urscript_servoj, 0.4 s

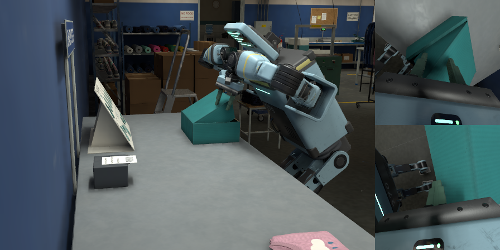R joints 145 37 -78 132 118 -75 11, 314 -49 185, -3 37 -93, 100 -2 -4, 0. L joints 148 49 -88 126 -76 82 126, 432 146 173, 24 -21 -95, 68 -66 32, 46. Torso joints 306. Base. Camera 965 1810 515, -21 -95 -24, -98 22 0
servoj([2.5296, 0.6511, -1.3549, 2.3125, 2.0630, -1.3015, 0.1844]) # right
rq_move(255) # right
servoj([2.5902, 0.8522, -1.5409, 2.2035, -1.3233, 1.4268, 2.1926]) # left
rq_move(148) # left
set_torso([0.306])
set_base([0.000, 0.000, 0.0000])

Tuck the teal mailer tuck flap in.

servoj([2.4897, 0.6566, -1.3846, 2.3110, 2.0097, -1.2895, 0.1634]) # right
servoj([2.5901, 0.8514, -1.5413, 2.2028, -1.3226, 1.4276, 2.1918]) # left
